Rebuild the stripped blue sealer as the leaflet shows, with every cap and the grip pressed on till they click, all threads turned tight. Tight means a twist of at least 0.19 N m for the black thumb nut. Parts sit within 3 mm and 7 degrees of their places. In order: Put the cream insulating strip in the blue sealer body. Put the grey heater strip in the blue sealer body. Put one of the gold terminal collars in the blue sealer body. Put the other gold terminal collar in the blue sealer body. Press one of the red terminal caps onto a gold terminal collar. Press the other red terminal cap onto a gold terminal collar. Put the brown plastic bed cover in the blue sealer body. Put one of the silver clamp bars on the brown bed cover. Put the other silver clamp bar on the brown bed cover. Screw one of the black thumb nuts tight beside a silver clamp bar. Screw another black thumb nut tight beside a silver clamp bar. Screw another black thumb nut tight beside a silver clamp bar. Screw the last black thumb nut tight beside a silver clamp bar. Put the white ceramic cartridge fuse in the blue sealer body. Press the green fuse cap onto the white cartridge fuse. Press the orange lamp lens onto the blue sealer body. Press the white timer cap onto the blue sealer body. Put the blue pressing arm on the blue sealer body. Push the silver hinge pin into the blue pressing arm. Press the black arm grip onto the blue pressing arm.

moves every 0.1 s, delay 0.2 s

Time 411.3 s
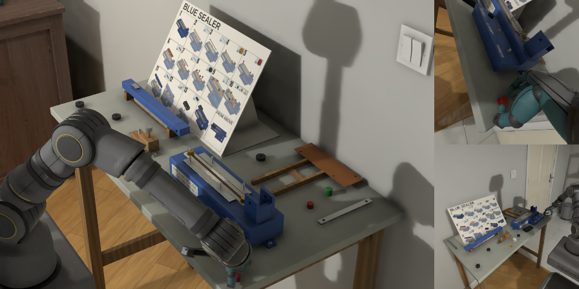C532 R512754519500600500541500591015t514520590i514558592m506537563e441671520

hold
Rt501505500i501494500
hold
Ri501494500
Ri500494500
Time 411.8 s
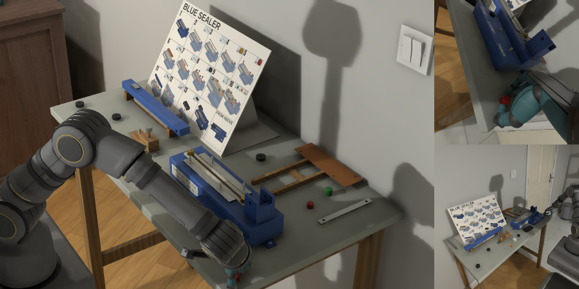C532 R512755519500600500541500591012t514522591i515556592m506537563e441671520

Rt500502500i500494500
Rt500502500i501494500
Rt500500499i501498498
Rt500503498i501497497m500500498
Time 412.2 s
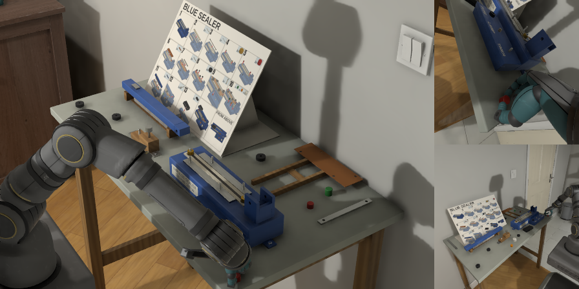C532 R512755519500600500541500591006t514524591i515550593m506537563e441671520

Rt501504497i501496496m500500497
hold
Rt501505499i501494498m500500497
Rt500504499m500500497
